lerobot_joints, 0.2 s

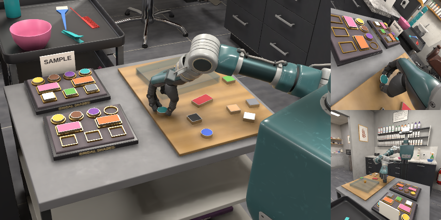R joints 47 45 -49 102 42 -72 35, 597 -161 29, -1 0 -100, 99 17 -1, 24, tips 15 28 124, 24 67 125, 6 67 125, -10 40 64, -21 39 58. Torso joints 646. Camera -156 518 734, 60 -55 -57, -66 -75 4
{"j1.pos": 47.3, "j2.pos": 44.8, "j3.pos": -48.9, "j4.pos": 101.8, "j5.pos": 42.5, "j6.pos": -71.9, "j7.pos": 34.6, "grip.pos": 25, "thumb_x.pos": 15.5, "thumb_y.pos": 28.5, "thumb_z.pos": 123.7, "index_x.pos": 23.6, "index_y.pos": 67.2, "index_z.pos": 125.1, "middle_x.pos": 6.1, "middle_y.pos": 66.8, "middle_z.pos": 124.7, "ring_x.pos": -10.0, "ring_y.pos": 40.3, "ring_z.pos": 63.9, "little_x.pos": -21.3, "little_y.pos": 39.3, "little_z.pos": 57.6, "t1.pos": 646.3}

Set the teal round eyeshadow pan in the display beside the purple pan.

{"j1.pos": 48.4, "j2.pos": 44.7, "j3.pos": -48.5, "j4.pos": 102.4, "j5.pos": 43.3, "j6.pos": -73.5, "j7.pos": 34.6, "grip.pos": 9, "thumb_x.pos": 16.2, "thumb_y.pos": 39.7, "thumb_z.pos": 120.6, "index_x.pos": 22.5, "index_y.pos": 59.0, "index_z.pos": 123.1, "middle_x.pos": 6.1, "middle_y.pos": 59.7, "middle_z.pos": 122.7, "ring_x.pos": -10.0, "ring_y.pos": 40.3, "ring_z.pos": 61.0, "little_x.pos": -20.7, "little_y.pos": 39.8, "little_z.pos": 56.0, "t1.pos": 646.3}
